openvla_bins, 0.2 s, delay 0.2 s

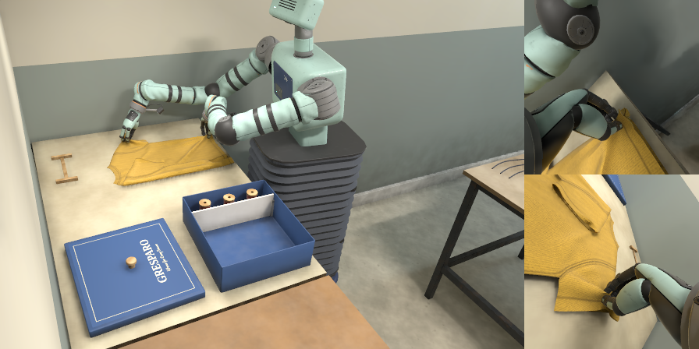R -525 -139 1772, -29 75 59, -36 49 -80, 0, tips 14 36 102, 18 47 104, 3 48 105. L -223 -159 1850, -8 84 54, 50 51 -70, 0, tips 14 -35 103, 18 -48 105, 3 -48 105. Base. Camera 923, 8 -83 -55

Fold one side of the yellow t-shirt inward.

128 128 128 128 128 128 0 128 128 128 128 128 128 128 128 128 128 128 128 128 128 128 1 128 128 128 128 128 128 128 128 128 128 128 128
